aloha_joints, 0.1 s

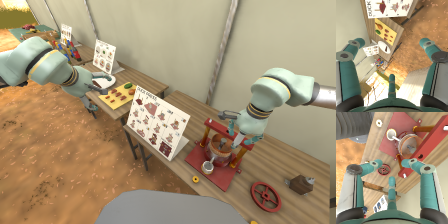R joints 99 51 -95 124 -120 107 -104, 417 -226 316, 3 0 -100, 80 -60 3, 49, tips 0 -33 147, 28 16 146, -28 16 146. L joints 109 66 -91 131 -150 109 -135, 505 338 445, 65 18 -74, -71 -21 -67, 130, tips 0 74 147, 63 -36 147, -63 -36 147. Torso joints 497. Base. Head 6 44. Camera 110 7 736, 71 7 -70, 10 -100 0
[1.897, 1.148, -1.580, 2.288, -2.623, 1.904, -2.356, 0.92, 0.000, 0.074, 0.147, 0.063, -0.036, 0.147, -0.063, -0.036, 0.147, 1.727, 0.886, -1.658, 2.162, -2.098, 1.862, -1.816, 0.35, 0.000, -0.033, 0.147, 0.028, 0.016, 0.146, -0.028, 0.016, 0.146, 0.497, 0.000, 0.000, 0.000, 0.099, 0.764]

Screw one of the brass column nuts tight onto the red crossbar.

[1.873, 1.151, -1.582, 2.246, -2.615, 1.865, -2.369, 0.92, 0.000, 0.074, 0.147, 0.063, -0.036, 0.147, -0.063, -0.037, 0.147, 1.722, 0.854, -1.663, 2.120, -2.097, 1.861, -1.828, 0.35, 0.000, -0.033, 0.147, 0.029, 0.017, 0.146, -0.028, 0.016, 0.147, 0.497, -0.038, -0.019, -0.063, 0.098, 0.764]
